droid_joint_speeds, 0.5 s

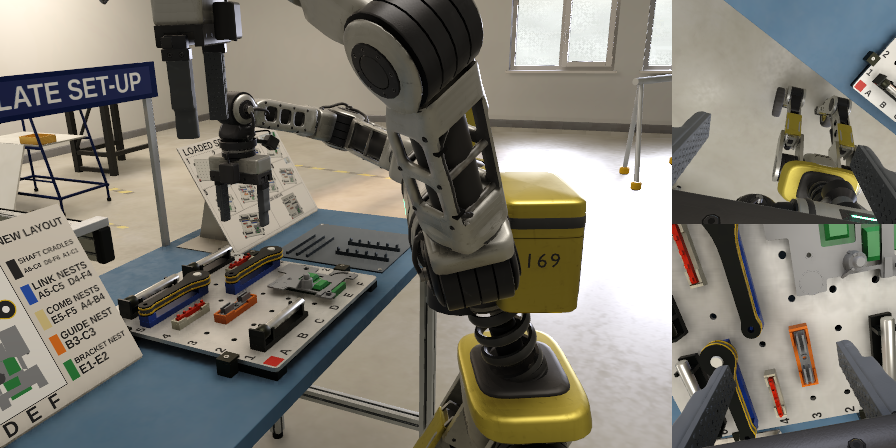R joints 102 56 -82 107 -78 105 -14, 412 -247 1052, 0 0 -100, -92 40 0, 80. L joints -14 147 52 80 -34 114 -143, 334 226 1313, 0 0 -100, 0 -100 0, 110. Torso joints 388. Base. Camera 150 864 1403, 7 -95 -31, -100 -6 -4

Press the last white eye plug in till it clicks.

done
